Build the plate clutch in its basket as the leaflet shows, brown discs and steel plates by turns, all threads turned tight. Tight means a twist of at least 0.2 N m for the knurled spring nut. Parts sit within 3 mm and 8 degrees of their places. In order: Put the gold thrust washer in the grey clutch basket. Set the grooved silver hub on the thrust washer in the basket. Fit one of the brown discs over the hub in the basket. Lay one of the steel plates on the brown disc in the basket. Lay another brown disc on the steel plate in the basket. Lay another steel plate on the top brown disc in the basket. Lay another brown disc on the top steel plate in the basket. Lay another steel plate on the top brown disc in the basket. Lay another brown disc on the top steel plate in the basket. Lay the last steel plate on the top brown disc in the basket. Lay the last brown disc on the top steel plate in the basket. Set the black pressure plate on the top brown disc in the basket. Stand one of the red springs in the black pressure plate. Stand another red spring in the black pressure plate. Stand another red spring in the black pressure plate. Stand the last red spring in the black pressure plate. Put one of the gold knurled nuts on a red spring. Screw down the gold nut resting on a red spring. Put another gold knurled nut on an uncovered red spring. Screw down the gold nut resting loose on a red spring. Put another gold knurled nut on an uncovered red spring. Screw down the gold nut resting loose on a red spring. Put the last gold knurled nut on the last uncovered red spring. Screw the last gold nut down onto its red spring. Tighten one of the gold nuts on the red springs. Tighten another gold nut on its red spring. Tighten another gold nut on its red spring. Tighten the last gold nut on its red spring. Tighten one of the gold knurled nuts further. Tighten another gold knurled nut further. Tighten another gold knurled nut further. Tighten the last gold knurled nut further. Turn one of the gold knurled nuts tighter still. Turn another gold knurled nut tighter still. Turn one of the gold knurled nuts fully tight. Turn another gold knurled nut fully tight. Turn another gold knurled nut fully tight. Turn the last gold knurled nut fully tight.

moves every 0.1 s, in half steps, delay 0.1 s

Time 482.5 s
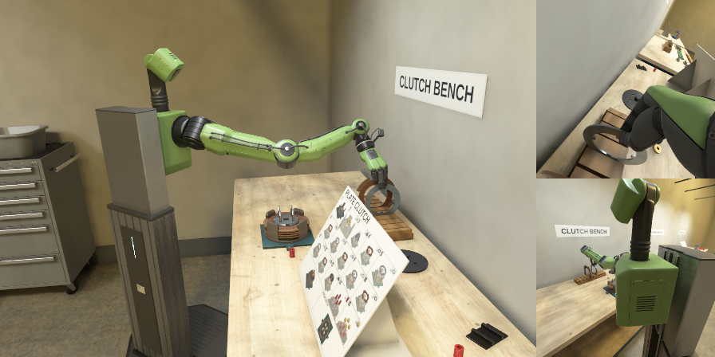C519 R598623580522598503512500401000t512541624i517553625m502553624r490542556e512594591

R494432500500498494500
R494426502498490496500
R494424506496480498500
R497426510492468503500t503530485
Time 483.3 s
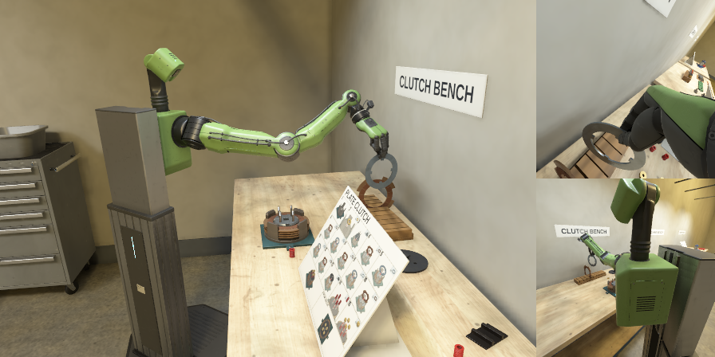C519 R596594584519598502545493411000t513541624i518553625m504552624r490543555e513586588

R492444529489456509500i500484492m501489494
R492454533491456511500t502530485i497488495m501488493
R490462535491458513500i496492497m500486493
R491470539491458515500
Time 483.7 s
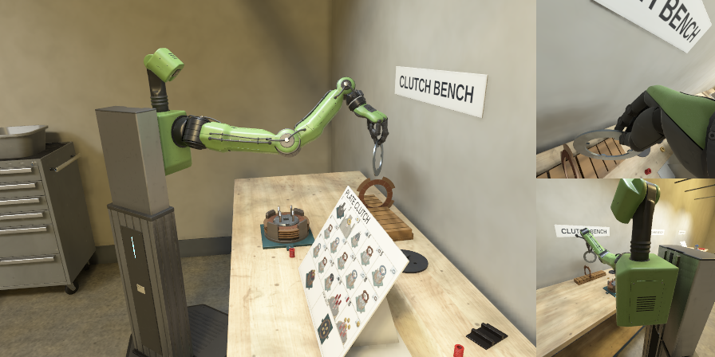C519 R595584589512599500571491430000t512541624i525550625m506555625r490543555e514583590

R489476543493456516500t505529486i497490496m500484492
R491486547493458518500i497487494m504487493
R491498547493458518500
R491506549495458520500i496489495m497485491
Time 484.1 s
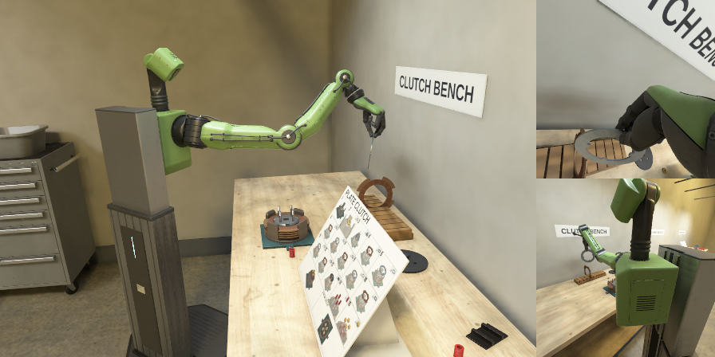C519 R592580598500600496590498456000t512541624i525550625m509554626r490543555e515580596

R491510547495460520500t506529486i496493497m495483490
R493512547493460520500
R491516549493458520500t509529486i497490495m500483491
R491520549493460520500
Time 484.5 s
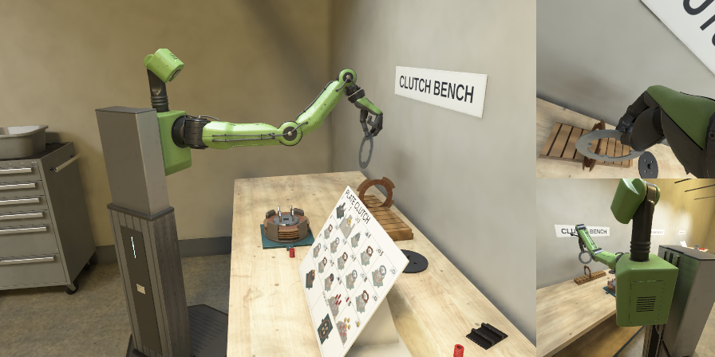C519 R590583608487599490598511484000t510542623i524551625m507555626r490543555e516577603

R491524549493460520500
R491524549493458518500
R491524549493458518500t509529486i496491496m497482490
R491526547493458516500
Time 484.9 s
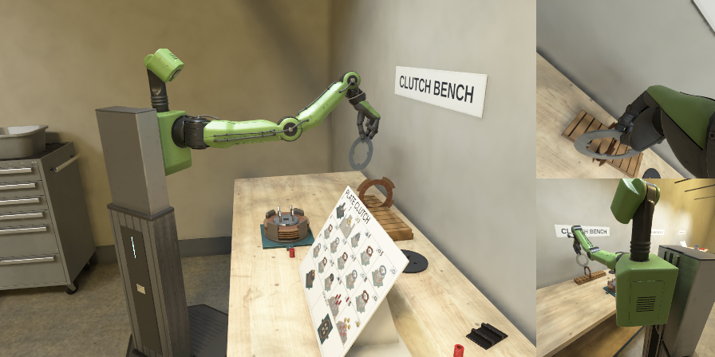C519 R588588618478595480596525513000t511541623i525550625m507555626r490543555e516574611

R491528547493458514500
R491530547493456514500
R489530547493456513500t509529486i496489495m496482489
R489530545491456511500
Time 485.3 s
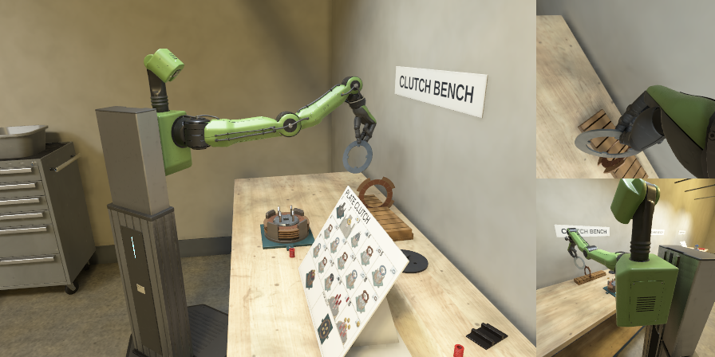C519 R586594627475591468584537541000t512541624i525551625m508555626r490543555e515571617

R491530543491456509500
R491532543491456509500t510529485
R491532543493456509500
R491530541492458507500
